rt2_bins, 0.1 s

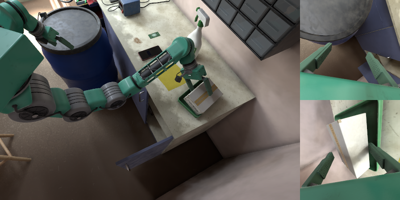R 356 -788 429, -29 -62 -73, 36 63 -69, 104. L 358 -30 467, 34 -15 -93, -3 -99 15, 104. Base. Camera -97 -635 1106, 43 10 -90, 31 -95 4

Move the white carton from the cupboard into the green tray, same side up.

0 129 130 131 128 128 128 0 128 128 128 128 128 128 0 128 128 128
